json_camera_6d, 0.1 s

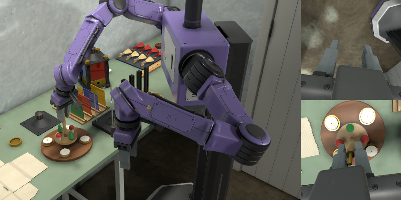R -340 60 1408, -21 72 66, 62 -42 66, 18. L -63 168 1041, -2 83 55, 29 -52 80, 46. Base. Camera 986, 2 -83 -55
{"right": {"position": [-0.340, 0.060, 1.408], "rotation": [-0.754, -0.551, 0.357, 0.621, -0.422, 0.660], "gripper": 0.018}, "left": {"position": [-0.063, 0.168, 1.041], "rotation": [-0.957, -0.173, 0.234, 0.291, -0.524, 0.801], "gripper": 0.046}, "base": [0.000, 0.000, 0.000]}

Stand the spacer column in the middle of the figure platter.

{"right": {"position": [-0.340, 0.060, 1.408], "rotation": [-0.754, -0.552, 0.357, 0.622, -0.422, 0.660], "gripper": 0.030}, "left": {"position": [-0.063, 0.168, 1.041], "rotation": [-0.957, -0.173, 0.234, 0.291, -0.524, 0.801], "gripper": 0.046}, "base": [0.000, 0.000, 0.000]}
